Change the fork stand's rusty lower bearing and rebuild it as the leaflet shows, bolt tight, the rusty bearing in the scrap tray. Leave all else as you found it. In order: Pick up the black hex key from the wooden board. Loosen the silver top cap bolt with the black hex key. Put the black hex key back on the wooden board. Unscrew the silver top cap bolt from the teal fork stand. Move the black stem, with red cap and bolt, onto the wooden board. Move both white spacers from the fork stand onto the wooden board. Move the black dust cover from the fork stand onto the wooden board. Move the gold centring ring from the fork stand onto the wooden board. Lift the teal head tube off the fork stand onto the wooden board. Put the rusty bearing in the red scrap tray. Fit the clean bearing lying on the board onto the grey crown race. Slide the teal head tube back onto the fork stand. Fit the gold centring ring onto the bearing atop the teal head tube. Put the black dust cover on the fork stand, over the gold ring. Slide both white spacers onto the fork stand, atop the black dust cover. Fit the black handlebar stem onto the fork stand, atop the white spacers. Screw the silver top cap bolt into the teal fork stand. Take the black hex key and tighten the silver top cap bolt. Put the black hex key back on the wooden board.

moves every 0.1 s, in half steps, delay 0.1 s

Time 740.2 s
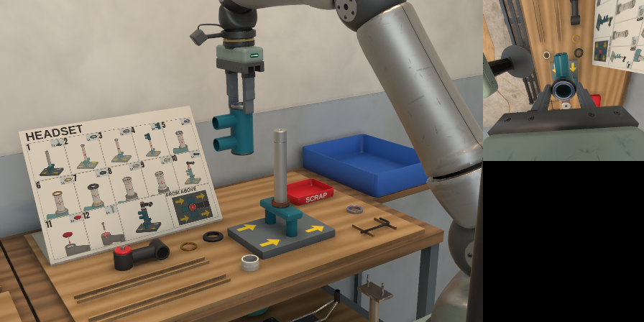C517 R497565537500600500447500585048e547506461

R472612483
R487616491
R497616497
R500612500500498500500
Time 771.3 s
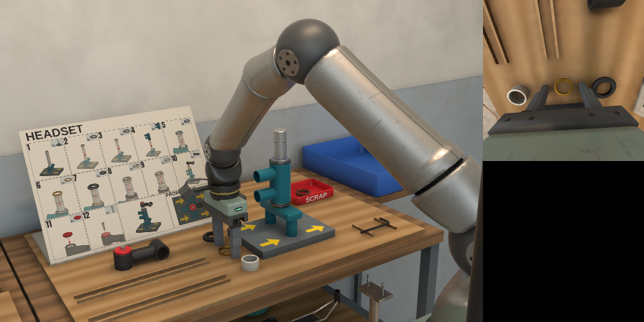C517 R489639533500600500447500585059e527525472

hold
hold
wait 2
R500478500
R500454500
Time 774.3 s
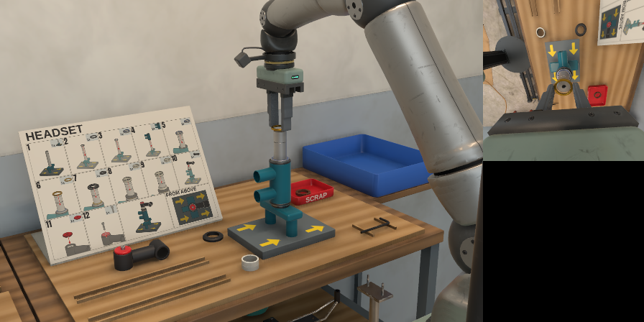C517 R520576550500600500447500585036e552505467

R500522500
R500538500
R498548499
R498550499
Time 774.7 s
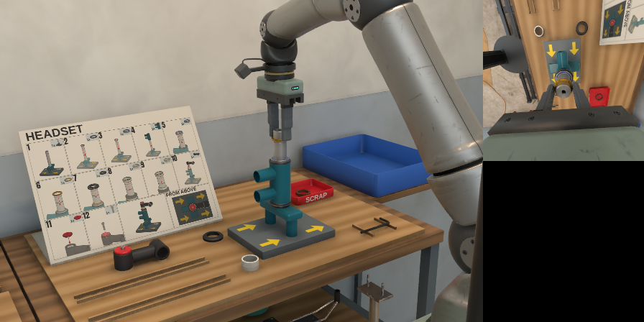C517 R520582551500600500447501585036e552506468

R499544498
R498534499
R498524499
hold
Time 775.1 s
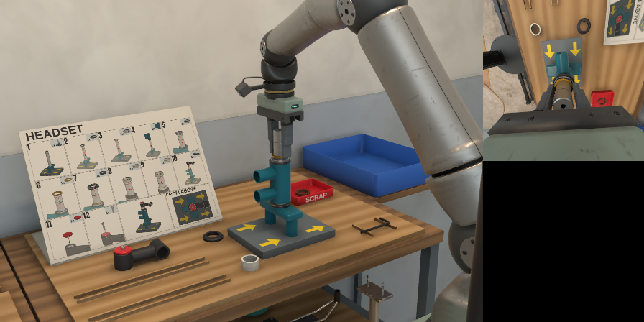C517 R520591551501600500448501585036e550507469

hold
R499502498
hold
R500500500
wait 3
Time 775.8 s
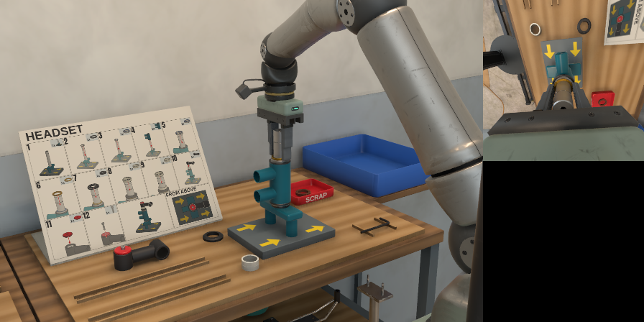C517 R520592551500600500447501585036e550508470

R500500500500500500526
hold
hold
R500500500
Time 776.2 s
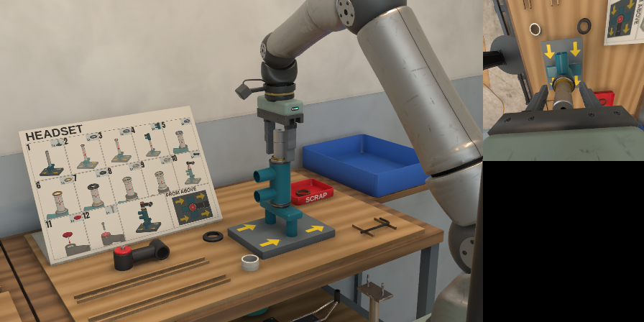C517 R520592551500600500447501585062e550508470

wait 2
R500480500
R500456500
R498428501
R494410500
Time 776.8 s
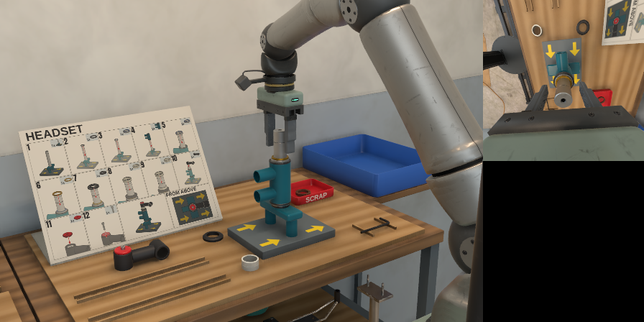C517 R520585551500600500447500585062e551507469

R473418500
R450444500
R434508500
R428568502
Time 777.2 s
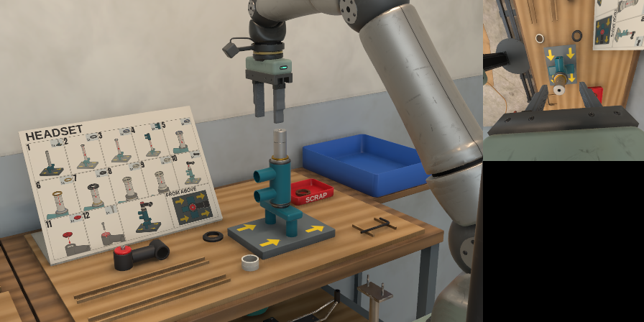C517 R512570551500600500447500585062e550507468

R428596502
R429598500
R431596499
R432598501
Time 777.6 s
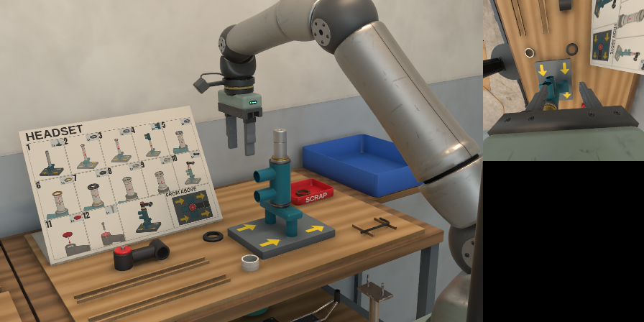C517 R496591551501600499447501585062e540515473

R435600500
R444602500
R458606500
R473604501
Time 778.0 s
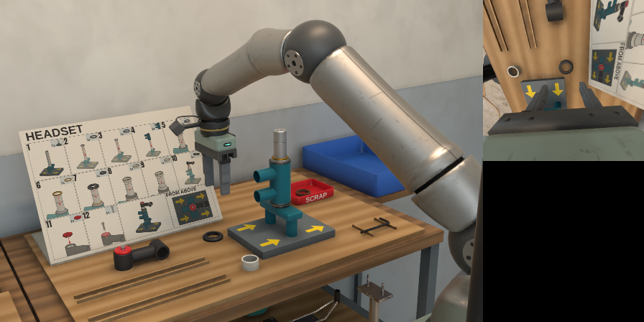C517 R483613551501600499447501585062e530526478

R485588500
R496570499
R500550500
R500534500
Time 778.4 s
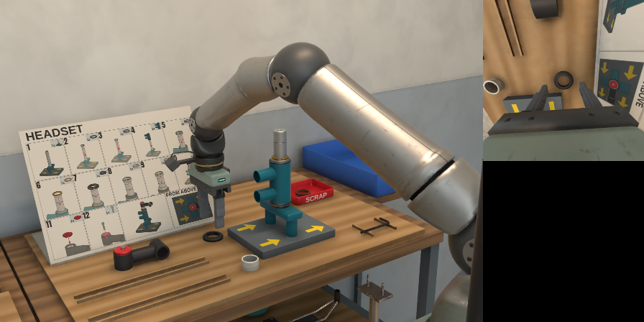C517 R480631551500600499447501585062e525535481

R500516500
hold
hold
hold
R500512500
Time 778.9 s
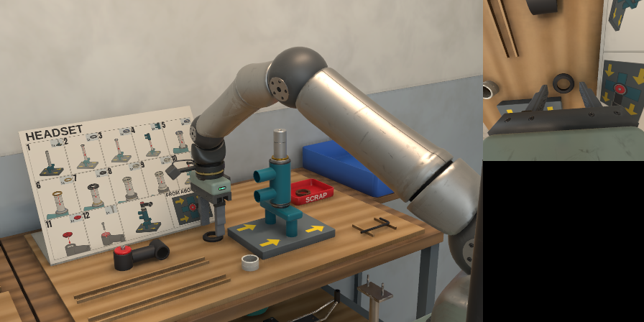C517 R480635551500600500447500585062e524537482

R500524500
R500524500
R501514502
R502508499
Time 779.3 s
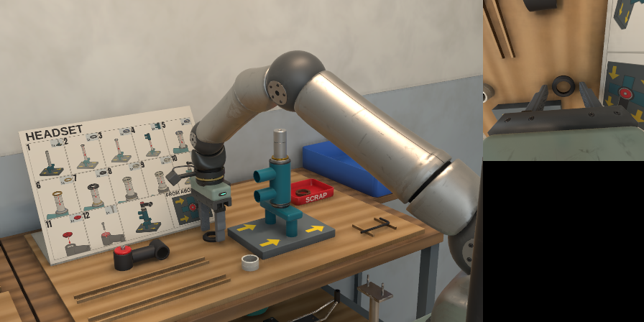C517 R480638551500600500447501585062e523538483

hold
R500500500
hold
R500500500500500500474
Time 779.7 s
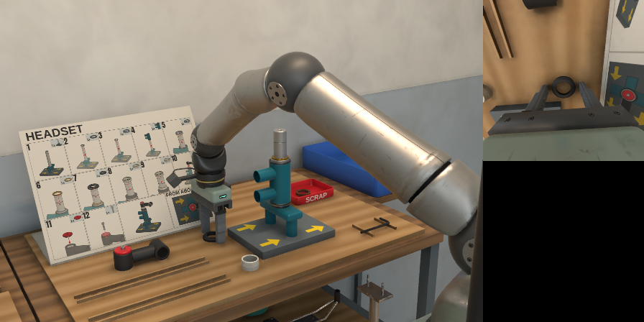C517 R480639551500600500447500585062e523539483

hold
hold
hold
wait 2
R500478500
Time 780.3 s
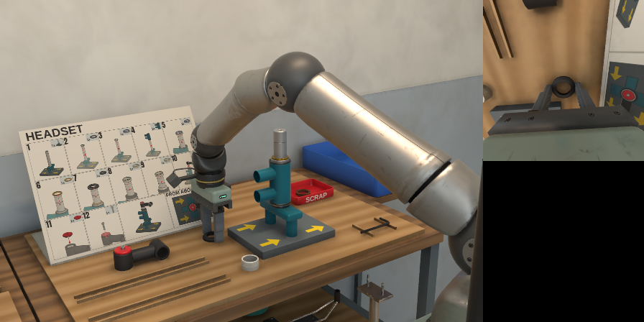C517 R480639551500600500447500585046e523539483

R500452500
R500422500
R500400500
R504384501
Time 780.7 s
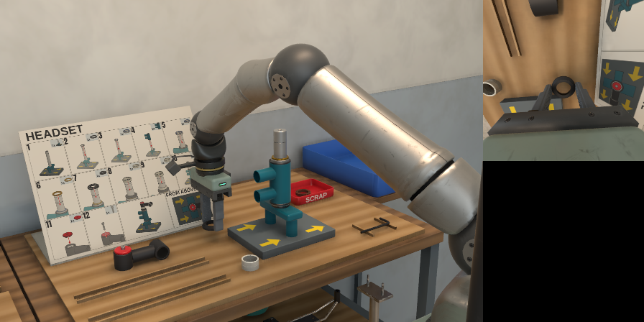C517 R480630551500600500447500585046e525534481

R512380499
R527382500
R544386500
R561394501
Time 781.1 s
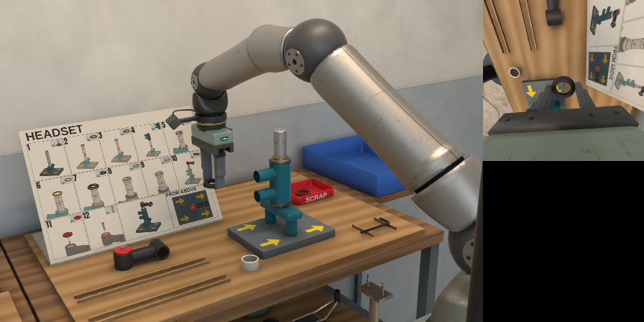C517 R483604551500600500447500585046e531524477

R575404501
R585410500
R589414499
R593420498
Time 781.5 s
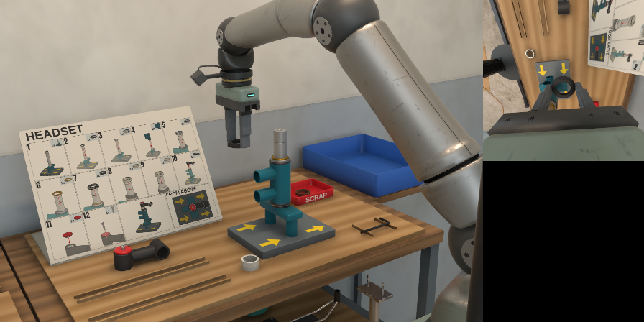C517 R499581551500600500447500585046e543513472

R589432499
R566474500
R540518501
R517536501
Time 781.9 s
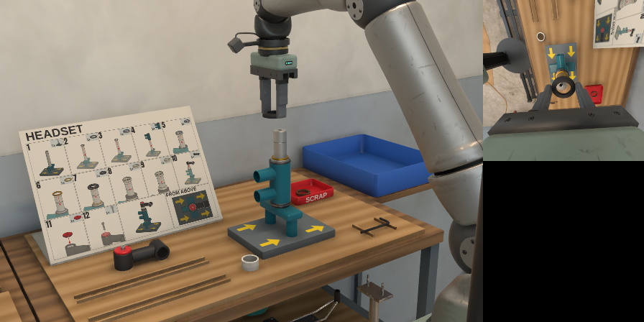C517 R518568550500600500447500585046e553505468

R504530501
R500518500
hold
hold
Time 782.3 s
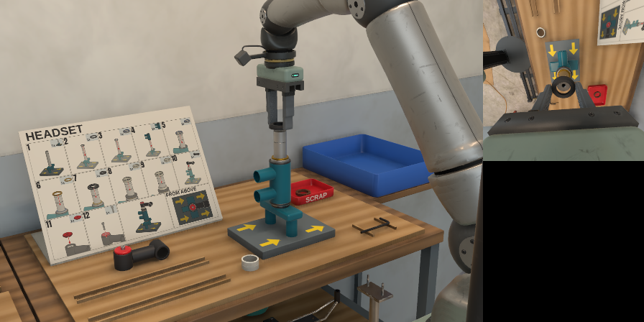C517 R520575551500600499447501585046e553505468

hold
R498508499
R498514499
R498518499
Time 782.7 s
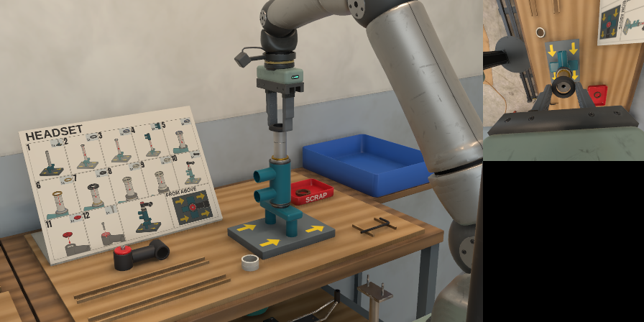C517 R520576551500600500447500585046e553505468

R500520500
R500532500
R499544498
R498546499
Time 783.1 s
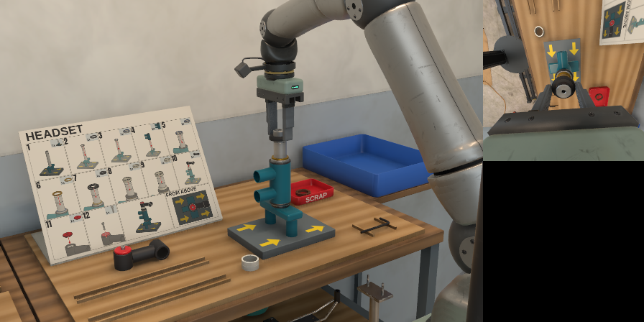C517 R520582551500600500447501585046e553506468

R498540499
R498530499
R499522498
R499512498
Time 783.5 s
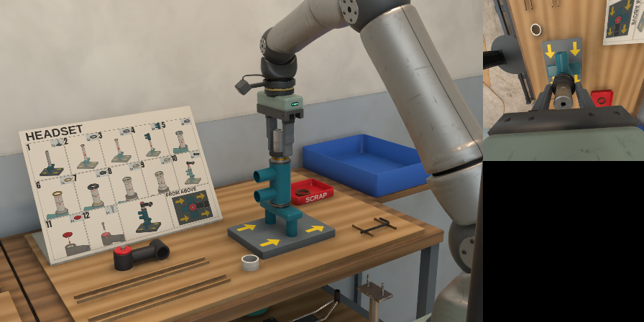C517 R520590551501600500447501585046e551507469

hold
hold
R498500499500500500515
hold
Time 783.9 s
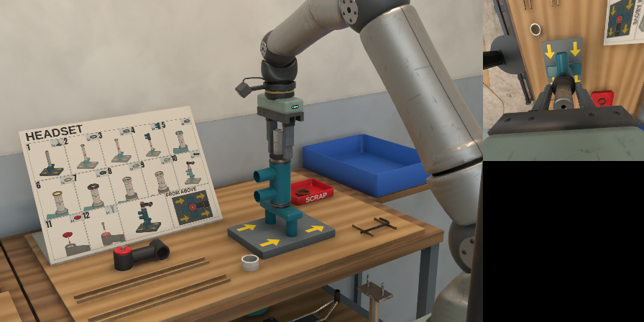C517 R520591551500600500447500585046e551507470

hold
hold
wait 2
R501480502
R500458500
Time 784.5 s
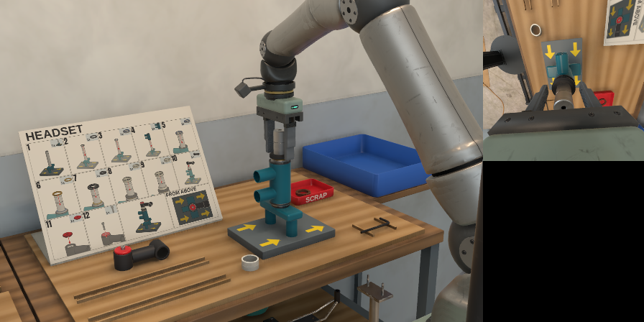C517 R519590550500600500447500585061e551507469

R499430496
R494416487
R480434460
R465470429
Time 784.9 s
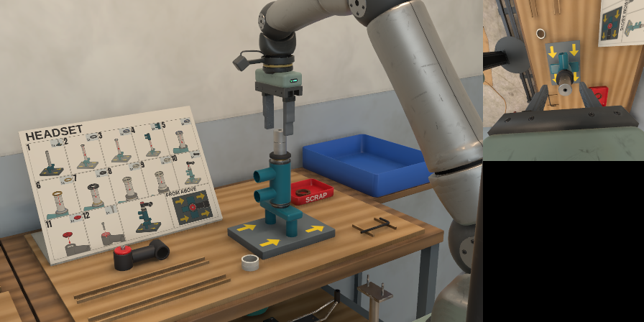C517 R518575548500600500448500585061e553505467

R457514415
R459548416
R460568418
R461574422
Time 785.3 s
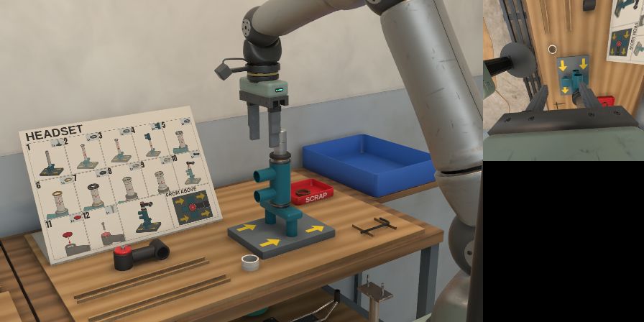C517 R509580530500600500447500585061e556500456

R467584435
R474594447e474508489
R483604463
R489608476
